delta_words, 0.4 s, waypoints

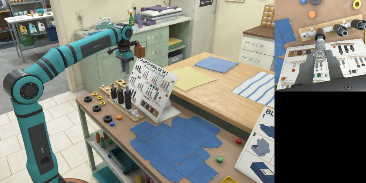R -89 504 1137, 0 100 0, -61 0 79, 25. Base. Camera 793, -2 49 87, 100 4 0

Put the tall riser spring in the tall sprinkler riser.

R down 68 near 1 tipaway 0 close 10 B500500500
